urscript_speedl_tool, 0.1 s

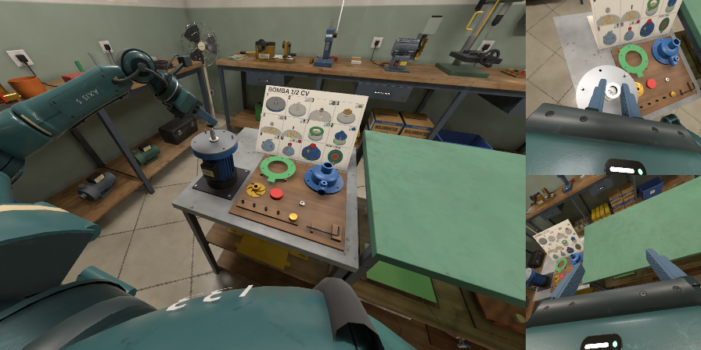R 535 15 -84, 26 50 82, 92 14 -38, 110. L -163 239 515, 50 76 41, 64 0 -77, 26. Base. Head 20 42. Camera 497, 0 68 74, 100 0 0

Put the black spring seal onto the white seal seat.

speedl(in_tool([0.000, 0.000, 0.000, 0.00, 0.00, 0.00]), a=5) # right
rq_move(0) # right
speedl(in_tool([-0.008, 0.000, 0.010, 0.00, 0.00, 0.00]), a=5) # left
rq_move(254) # left
set_base([0.000, 0.000, 0.00])
set_head([0.00, 0.00])
